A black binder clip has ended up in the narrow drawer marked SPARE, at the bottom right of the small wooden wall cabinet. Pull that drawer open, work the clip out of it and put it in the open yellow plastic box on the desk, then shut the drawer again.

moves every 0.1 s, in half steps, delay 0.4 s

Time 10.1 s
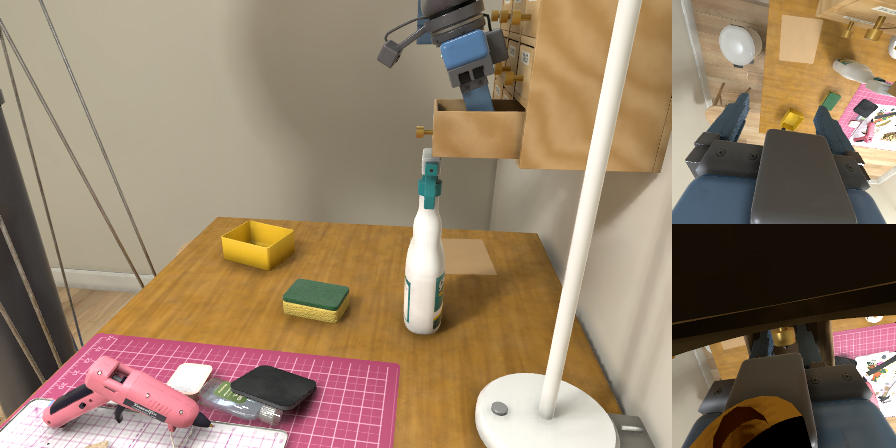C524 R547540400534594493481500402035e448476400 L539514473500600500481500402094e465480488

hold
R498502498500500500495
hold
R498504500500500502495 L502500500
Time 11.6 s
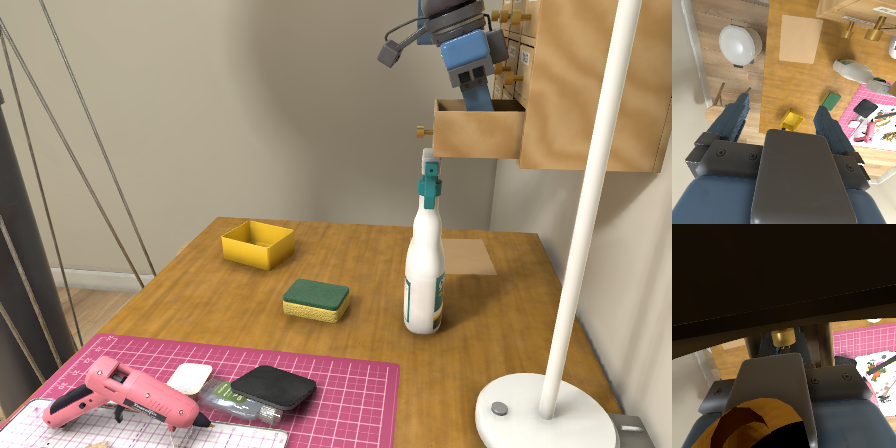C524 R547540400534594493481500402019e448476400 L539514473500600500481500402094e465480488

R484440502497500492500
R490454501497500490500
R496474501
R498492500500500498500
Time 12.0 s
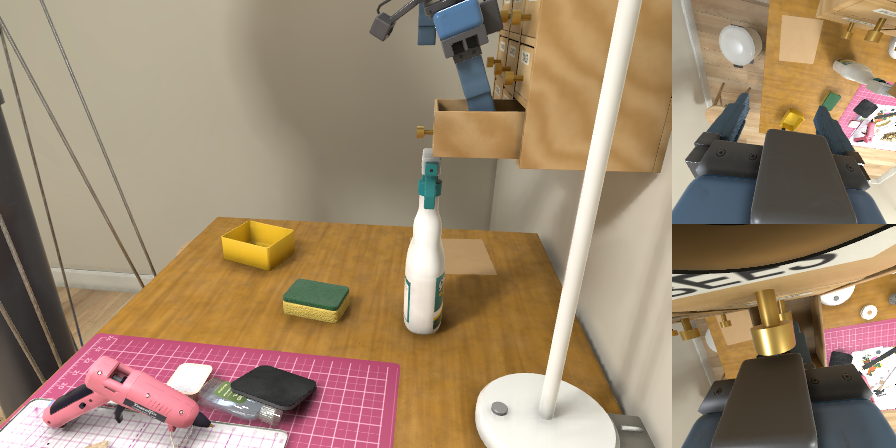C524 R544529401535593493481500402019e445481400 L539514473500600500481500402094e465480488

hold
hold
R479500509499496492500
R452500519498494484500
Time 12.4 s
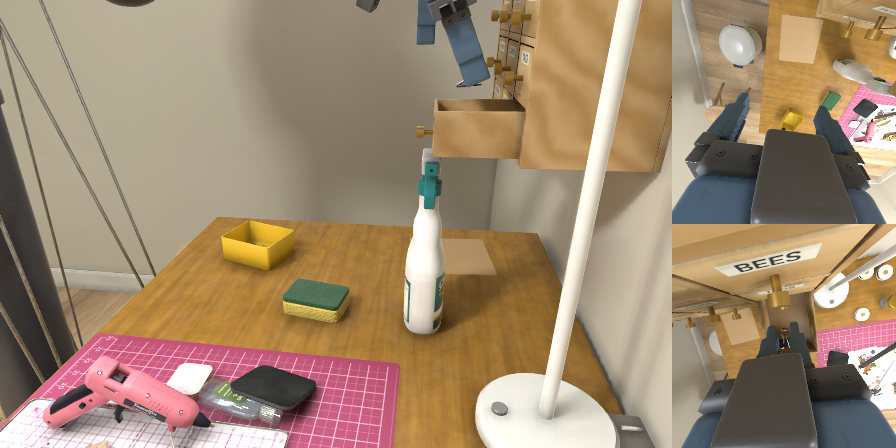C524 R542521401540591492481500402019e441486401 L539514473500600500481500402094e465480488

R429502529496490476500
R414502537498486472500
R409510542498484472500
R412518545498484476500
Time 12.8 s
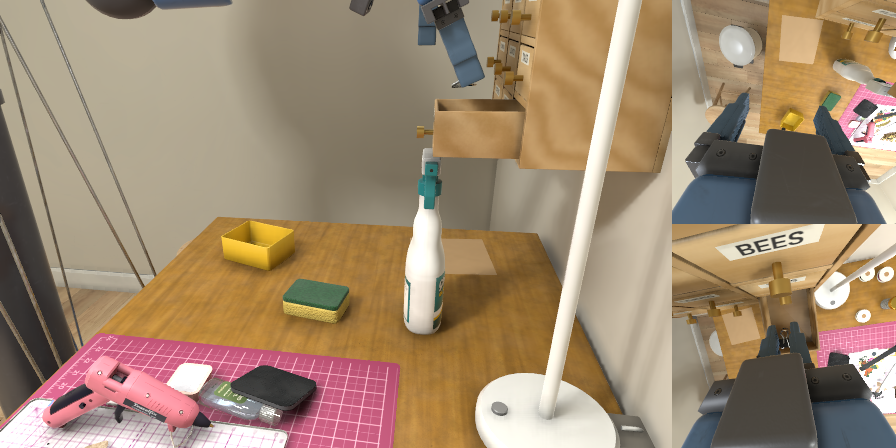C524 R541521402542590492482500402019e439489401 L540514473500600500481500402094e465480488

R419532552499482482500
R424544558500480486500
R430552559501478492500 L500500500
R434558558501478496500
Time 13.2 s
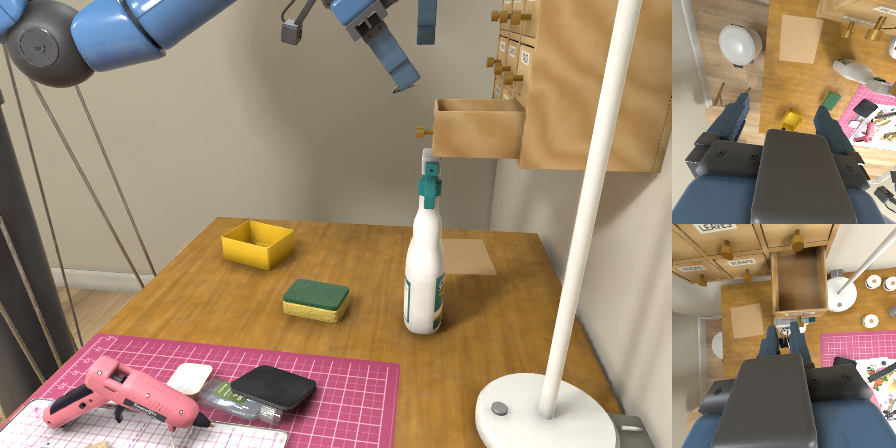C524 R521523411562579496493501400019e416508402 L539514473500600500481500402094e465480488

R436560560501478496500
R434562560501478496500
R434560560501478496500
R434560560502476498500
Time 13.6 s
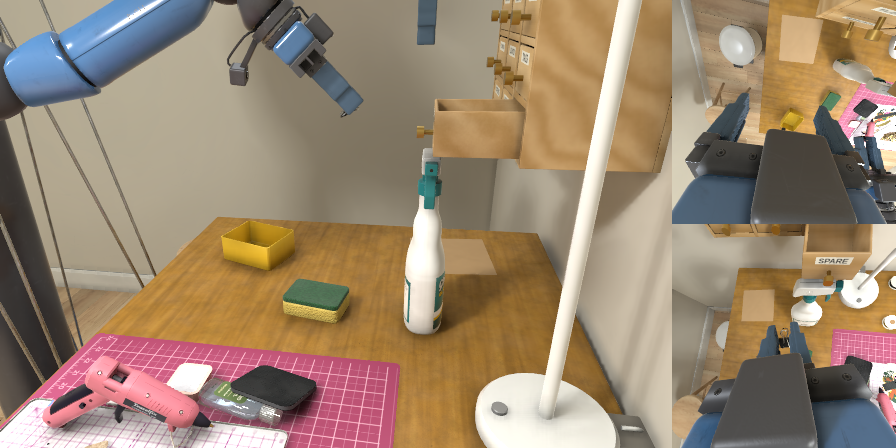C524 R506531422568573505507501400019e393517402 L539514473500600500481500402094e465480488

R434560560502476498500
R434560560501478496500
R434562560501478496500
R434562558502478498500
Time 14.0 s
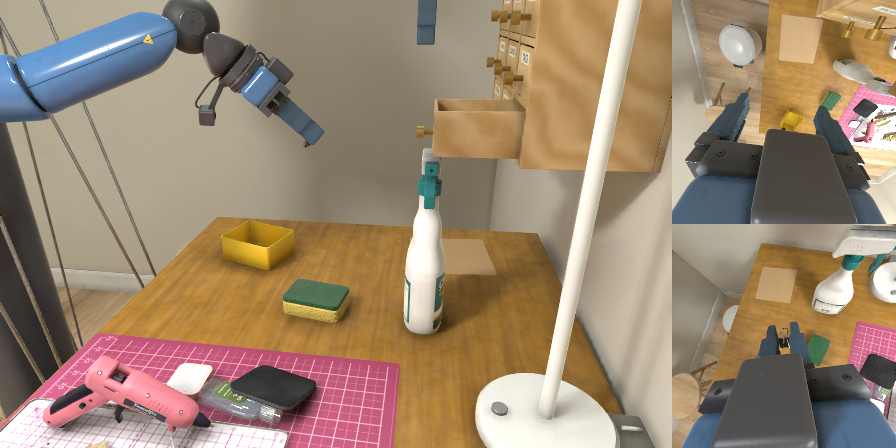C524 R489547437568571518525501403019e377519399 L539514473500600500481500402094e465481488

R438564556500476498500
R441572551500474500500
R453582539498474502500
R467586525497474505500
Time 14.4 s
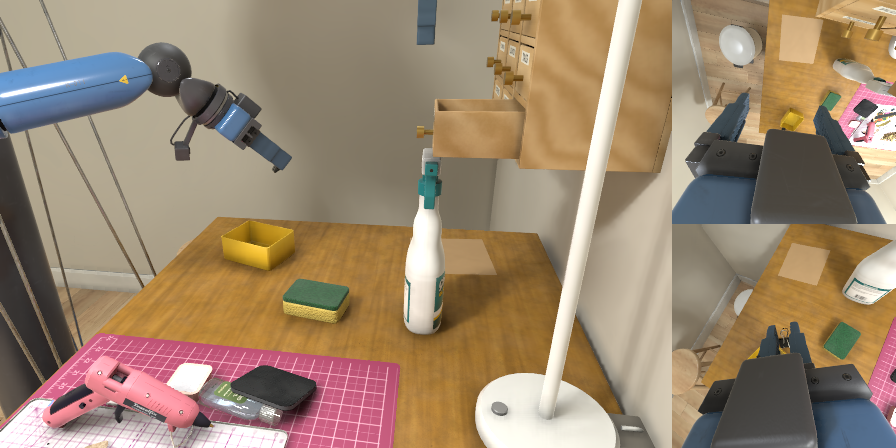C524 R476559449567569529540500408019e366520394 L539514473500600500481500402094e465481488

R482572513497480507500
R490552503497486507500
R496526501
hold
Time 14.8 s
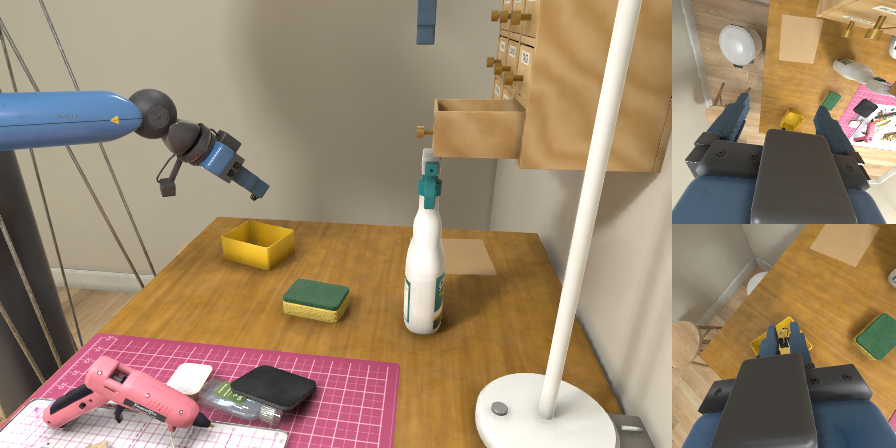C524 R463578460559569542558499419019e363519391 L539514473500600500481500402094e465481488

hold
hold
hold
R501510504495500505500
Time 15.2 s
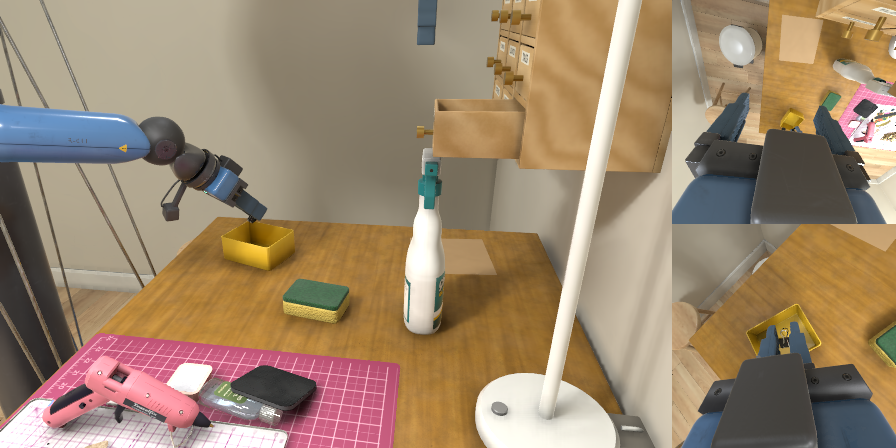C524 R461587461553572546565500424019e366520393 L539514473500600500481500402094e465481488

R499522506490498512500
R497532509485498518500
R498540510483498521500
R500548512485498518500
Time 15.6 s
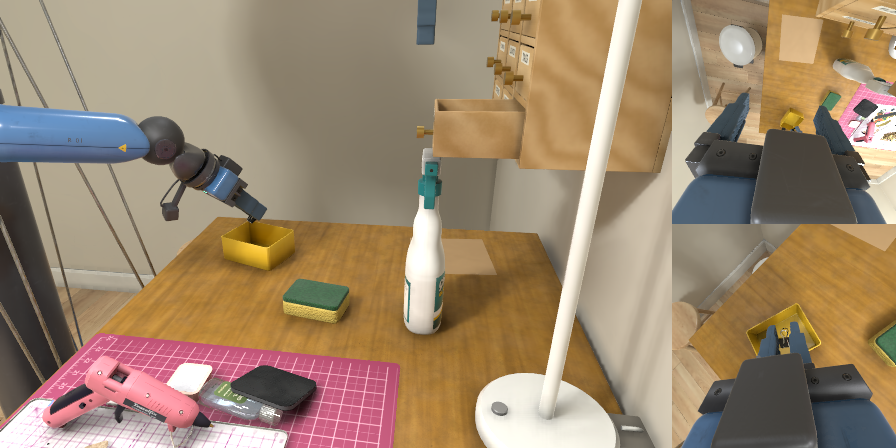C524 R461587461552572545565500424019e366520393 L539514473500600500481500402094e465481488

R503556510488498514500
R505550507493500507500
R505538505
R503530506
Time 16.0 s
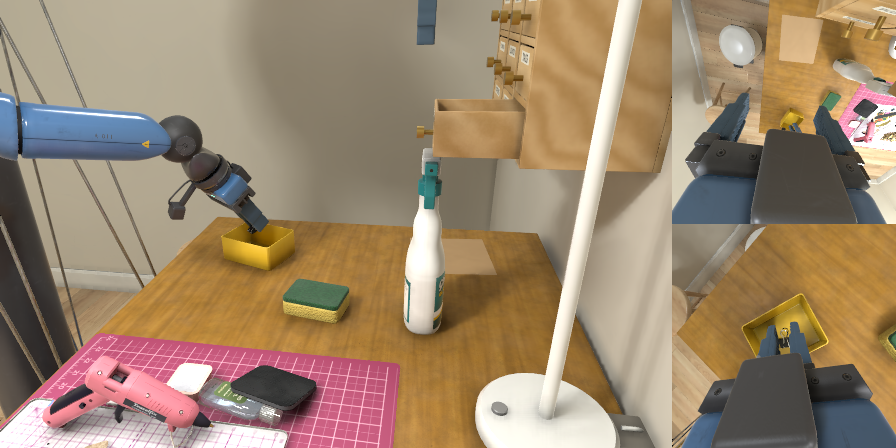C524 R461595464542583537566500425019e373520398 L539514473500600500481500402094e465481488

R503524504
hold
R500502500
hold
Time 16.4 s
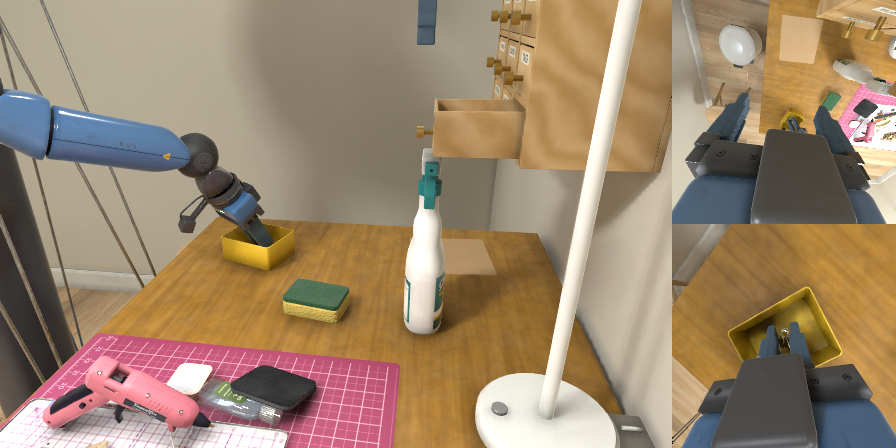C524 R462605465537587533566500425019e381519404 L539514473500600500481500402094e465481488

hold
R500500500500500500510
R500500500500500500509
hold
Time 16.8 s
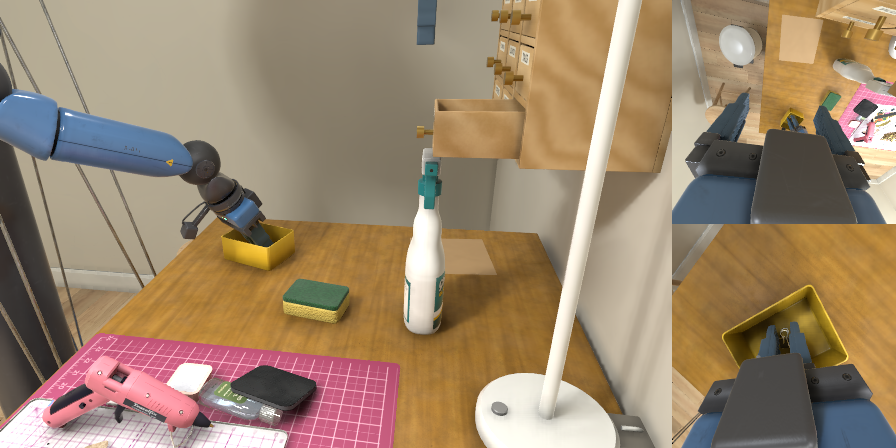C524 R462608466537587533566500425019e383518405 L539514473500600500481500402094e465481488

hold
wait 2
R498494500
R498472498504500497500
R495446495505500495500
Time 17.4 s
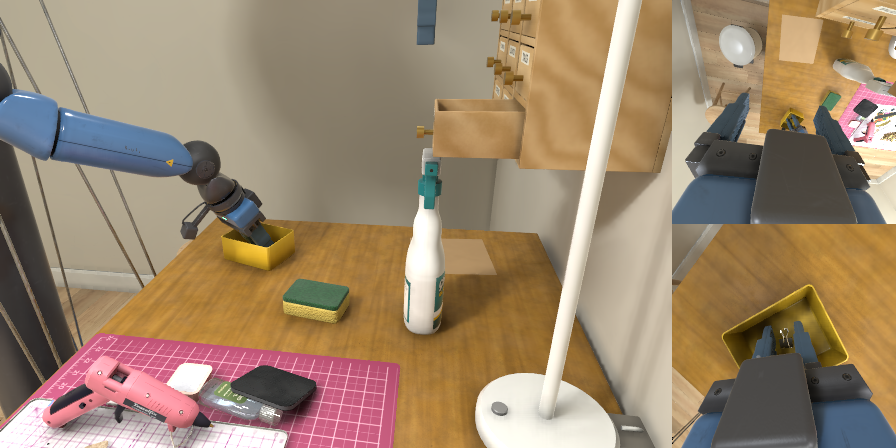C524 R462608466537587533567500425029e383518405 L539514473500600500481500402094e465481488

R495422491507500491500
R498404486508504489500
R516402473508512489500
R534408459506518489500
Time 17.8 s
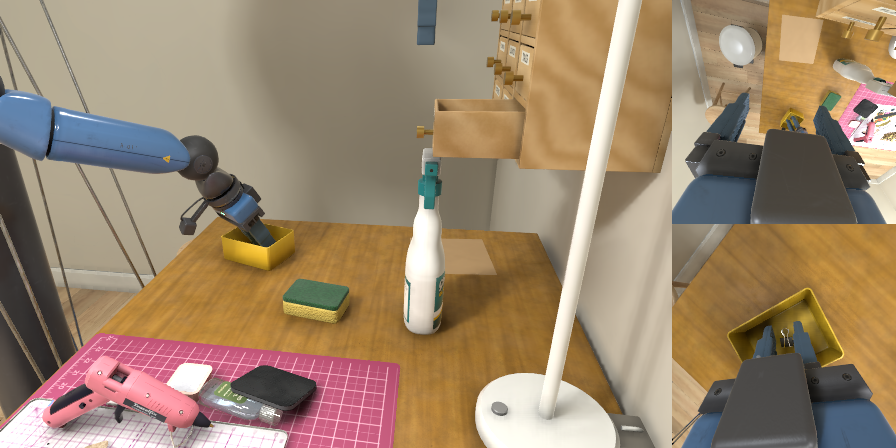C524 R462604465538586535567500425028e381519404 L539514473500600500481500402094e465481488

R549416446504524489500
R558424441504528489500
R560426439504530489500
R557426437504530489500
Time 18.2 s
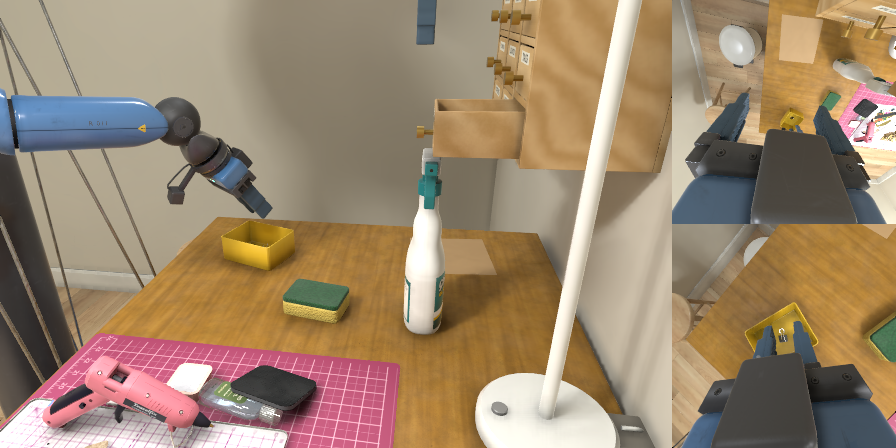C524 R463586462546581537563500423028e371520397 L539514473500600500481500402094e465481488

R555426437504530489500
R556426439502530490500
R556424439502530490500
R557426437504530489500
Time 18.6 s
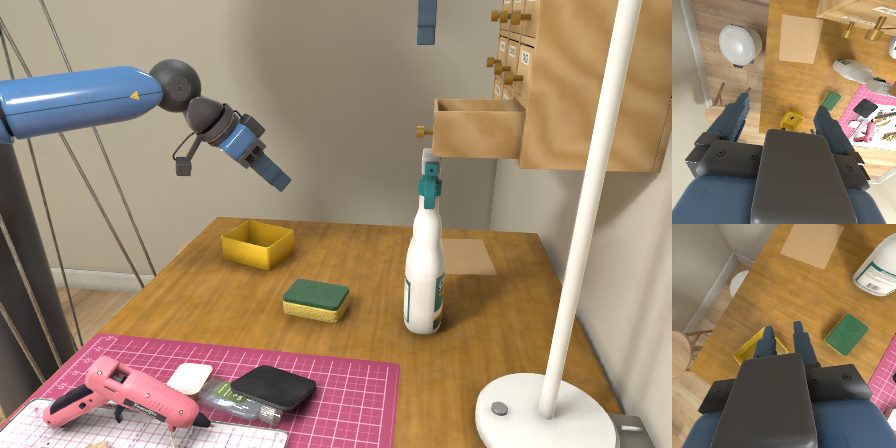C524 R476566447560575528544499410028e369520395 L539514473500600500481500402094e465481488

R563438434502530490500
R569448431501530492500
R572462427501530494500
R576474426501530496500
